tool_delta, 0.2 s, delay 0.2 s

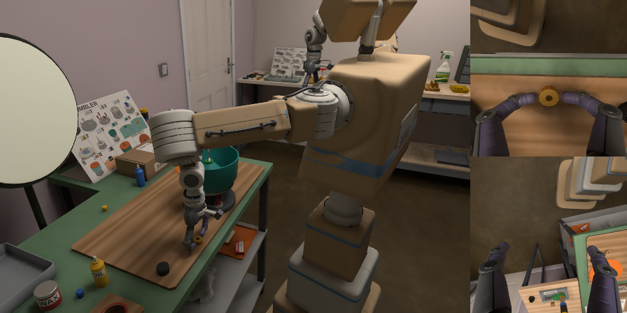R 323 339 1287, 0 100 0, -62 0 -79, 126, tips 0 -74 146, 0 74 147. L -121 633 693, 0 100 0, -35 0 -94, 38, tips 0 27 130, 0 -27 131. Base. Camera 1495, -1 45 90, 100 1 0

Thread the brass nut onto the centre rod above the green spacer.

R500500500500500500500 L500501502501500500486t500495500i500508499 B500500500
